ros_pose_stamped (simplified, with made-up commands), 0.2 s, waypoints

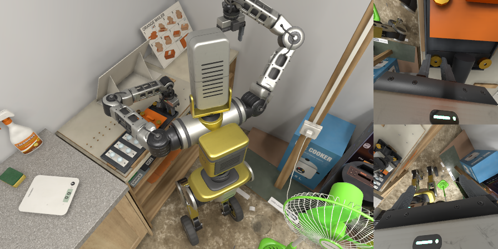R 317 -250 438, 0 0 -100, 0 -100 0, 110. L 388 53 53, 0 0 -100, 94 35 0, 25. Base. Camera -504 320 1088, 58 -23 -78, -43 -90 -6
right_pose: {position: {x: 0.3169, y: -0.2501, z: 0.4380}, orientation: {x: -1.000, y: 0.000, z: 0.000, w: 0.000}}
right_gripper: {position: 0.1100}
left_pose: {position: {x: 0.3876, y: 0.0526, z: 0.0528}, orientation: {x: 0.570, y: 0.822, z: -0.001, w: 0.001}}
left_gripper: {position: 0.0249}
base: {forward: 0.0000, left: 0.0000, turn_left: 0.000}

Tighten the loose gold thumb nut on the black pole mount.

right_pose: {position: {x: 0.3165, y: -0.2499, z: 0.4382}, orientation: {x: -1.000, y: 0.000, z: 0.000, w: 0.000}}
left_pose: {position: {x: 0.3867, y: 0.0530, z: 0.0538}, orientation: {x: 0.428, y: 0.904, z: -0.001, w: 0.002}}
left_gripper: {position: 0.0399}
